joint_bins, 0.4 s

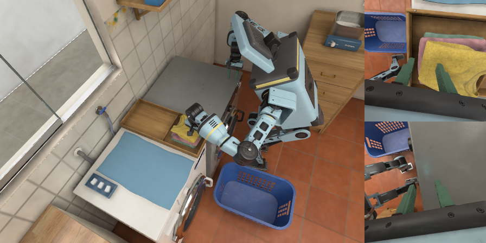R joints 137 35 -86 135 -76 75 18, 330 -54 938, -1 27 -96, 99 -12 -4, 40. L joints 132 76 -83 106 97 -104 -78, 453 440 945, -1 0 -100, 95 -32 -1, 46. Torso joints 322. Base. Camera 244 1070 2023, 24 -53 -82, -95 -28 -10

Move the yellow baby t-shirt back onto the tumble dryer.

128 128 128 128 128 128 128 93 118 130 125 132 121 141 131 106 128 128 128 128
